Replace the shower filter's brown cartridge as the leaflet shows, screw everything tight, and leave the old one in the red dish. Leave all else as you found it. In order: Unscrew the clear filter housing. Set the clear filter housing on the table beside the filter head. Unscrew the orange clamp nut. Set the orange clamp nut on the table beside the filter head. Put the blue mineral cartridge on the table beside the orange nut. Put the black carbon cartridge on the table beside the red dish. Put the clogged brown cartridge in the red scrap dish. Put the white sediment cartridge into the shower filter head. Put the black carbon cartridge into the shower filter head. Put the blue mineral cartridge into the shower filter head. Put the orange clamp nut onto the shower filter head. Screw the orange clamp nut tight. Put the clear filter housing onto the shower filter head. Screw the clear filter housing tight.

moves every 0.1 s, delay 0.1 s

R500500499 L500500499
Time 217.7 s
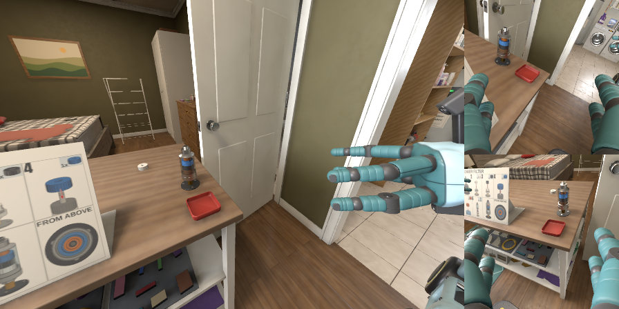C524 R542531300419532550555512582112t519434631i519566631m481566631r481434631e608586284 L423534281562527574579473445112t519566631i519434631m481434631r481566631e382590214

R500498499 L500498499
R500496499e500496500 L500496499e500496500
R501491498e500492500 L500491498e500492500
R501486498e499487500 L501486498e501487500
R500482498e499483500 L501482499e500482500
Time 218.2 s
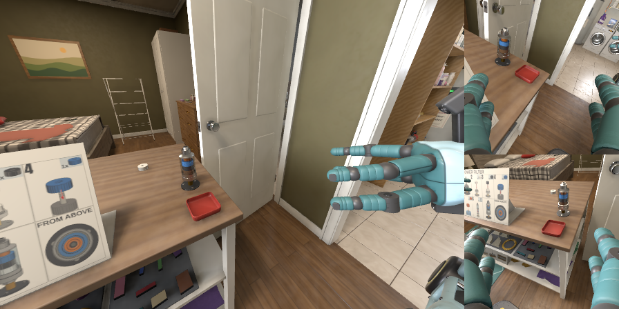C524 R542531300419532549555512582112t519434631i519566631m481566631r481434631e608585284 L423534281562527574579472445112t519566631i519434631m481434631r481566631e382590214

R500477499e500478500 L500477499e500478500
R500473499e501473500 L500473499e499473500
R500469499e502468500 L500469499e498469501
R500468499e502468501 L500468499e498468501
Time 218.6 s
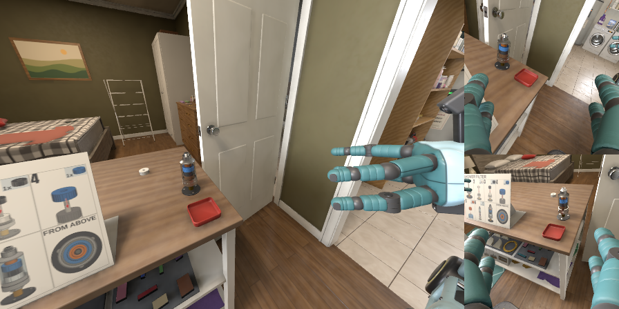C524 R542531300419532549555512582112t519434631i519566631m481566631r481434631e608584284 L423533281562527574579472445112t519566631i519434631m481434631r481566631e382588214

R500470499e501471500 L500470499e499471501
R501471499e500472500 L500471499e500472500
R501472499e500473500 L501472499e500473500
R501472499e500473500 L501472499e500473500
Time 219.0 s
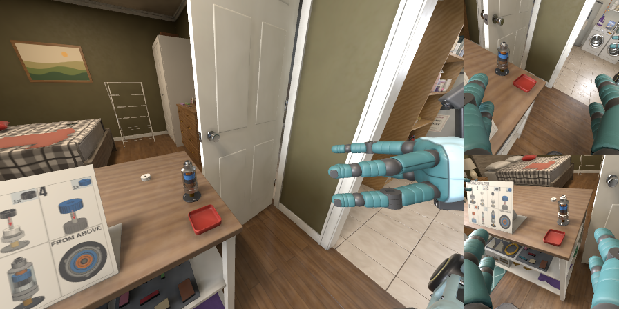C524 R542530300419532549555512582112t519434631i519566631m481566631r481434631e608583284 L423532281562527574579472445112t519566631i519434631m481434631r481566631e381588214

R500472499e500473500 L501473498e500473500
R500472499e500473500 L500472499e500473500
R500473498e499474500 L500473499e500474500
R500473498e500474500 L500472499e500473500
